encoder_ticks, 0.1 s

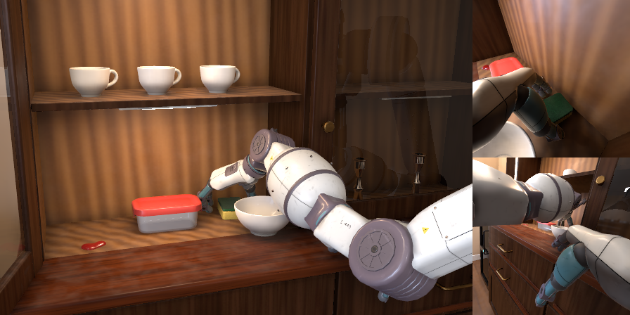R joints 5 18 -41 133 -40 -62 71, 493 16 927, 55 29 -79, 83 -29 47, 119, tips 21 -14 152, 30 130 154, 6 130 154. L joints 61 2 -44 72 11 -67 76, 884 -148 961, 16 -47 -87, -93 -37 3, 94, tips 21 -1 153, 30 -115 155, 6 -115 154. Torso joints 539. Camera 295 1029 1418, 42 -87 -24, -90 -44 1
2105,2253,1577,3559,1598,1348,2854,119,21,-14,152,30,130,154,6,130,154,2745,2075,1550,2870,2178,1281,2915,94,21,-1,153,30,-115,155,6,-115,154,539

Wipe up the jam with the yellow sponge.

2106,2253,1577,3558,1599,1347,2854,119,21,-14,152,30,130,154,6,130,155,2744,2075,1550,2870,2177,1282,2916,94,21,-1,153,30,-115,155,6,-115,154,539
